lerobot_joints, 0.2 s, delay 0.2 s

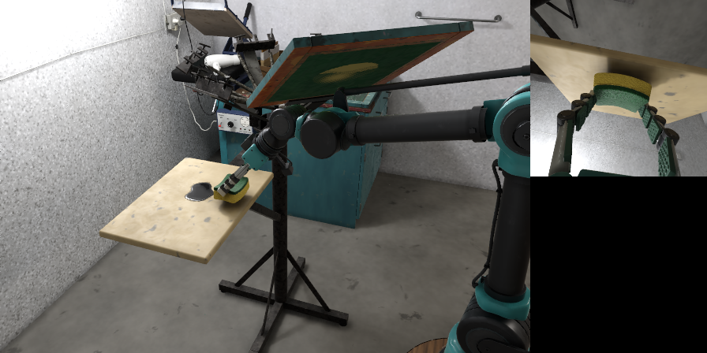R joints 15 4 107 10 51 -16, 870 -179 54, 64 -3 -77, 5 100 0, 77. Camera 383 749 667, 34 -80 -50, -93 -38 -2
{"j1.pos": 14.7, "j2.pos": 4.4, "j3.pos": 106.9, "j4.pos": 9.8, "j5.pos": 51.0, "j6.pos": -15.6, "grip.pos": 66}

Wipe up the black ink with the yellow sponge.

{"j1.pos": 7.4, "j2.pos": 5.9, "j3.pos": 105.2, "j4.pos": -9.2, "j5.pos": 50.6, "j6.pos": 14.2, "grip.pos": 65}
